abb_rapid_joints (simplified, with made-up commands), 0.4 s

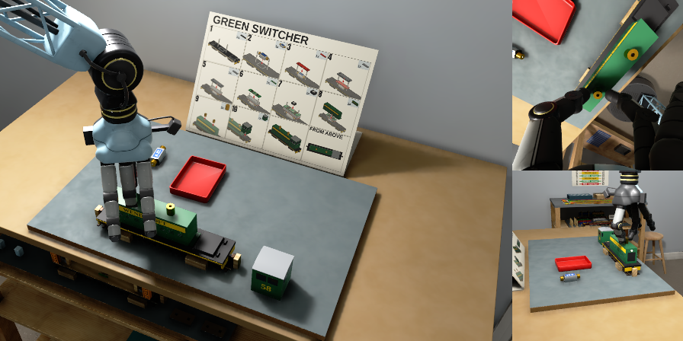R joints 15 33 -36 108 25 48 105, 514 -430 131, 0 0 -100, -98 -18 0, 25, tips 0 -25 176, 30 125 157, 0 23 178, -30 125 157. Torso joints 507. Camera -246 -617 857, 75 -5 -66, -2 -100 5
MoveAbsJ [15.5,32.5,-36.2,107.8,25.2,47.7,105.1], v10, fine, tool0;
g_MoveTo 25.0;
Set_thumb [0.0,-25.1,175.7];
Set_index [30.3,124.8,156.9];
Set_middle [0.0,23.2,177.9];
Set_ring [-30.3,124.6,156.9];
Set_torso [506.6];

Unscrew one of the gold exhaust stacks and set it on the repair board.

MoveAbsJ [15.6,32.5,-36.1,107.7,25.0,47.9,104.9], v10, fine, tool0;
g_MoveTo 20.7;
Set_thumb [0.0,-21.1,175.7];
Set_index [30.3,124.8,157.1];
Set_middle [0.0,19.2,177.9];
Set_ring [-30.3,124.7,156.8];
